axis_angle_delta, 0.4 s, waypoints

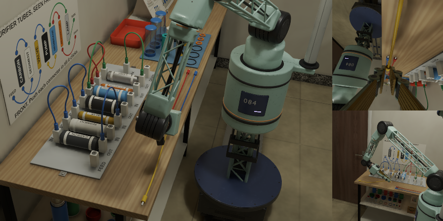R 488 -300 97, -86 0 -51, 1 -100 0, 13. Base. Camera 1765 -29 1075, -79 -18 -59, -26 96 5

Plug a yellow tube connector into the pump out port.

position: -2.7 -5.1 1.8; rotation: 0.05 -1.00 0.04 22.7; gripper: 0.0
base: 0.0 0.0 0.0
